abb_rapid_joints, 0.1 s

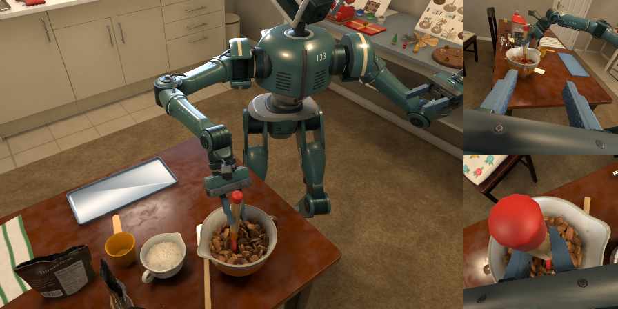R joints 97 49 -93 79 -93 57 12, 651 -276 211, 56 20 -81, 34 -94 1, 23. L joints 40 45 10 105 -62 87 -31, 432 248 389, 25 -95 -17, -97 -25 0, 60. Torso joints 322. Base. Camera 1239 -328 922, -76 5 -65, 8 100 -1
T_ROB_R: MoveAbsJ [96.8,49.2,-93.1,79.3,-93.3,57.3,11.9], vmax, fine, tool0;
T_ROB_R: g_MoveTo 22.8;
T_ROB_L: MoveAbsJ [39.6,44.9,9.6,104.5,-62.0,87.0,-31.0], vmax, fine, tool0;
T_ROB_L: g_MoveTo 59.7;
Set_torso [322.3];
Set_base [0.0,0.0,0.0];

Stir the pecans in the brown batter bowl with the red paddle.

T_ROB_R: MoveAbsJ [96.7,52.4,-92.8,80.5,-92.2,58.6,9.5], vmax, fine, tool0;
T_ROB_R: g_MoveTo 0.4;
T_ROB_L: MoveAbsJ [39.6,44.9,9.5,104.5,-62.1,87.0,-31.0], vmax, fine, tool0;
Set_base [0.1,-0.1,0.0];
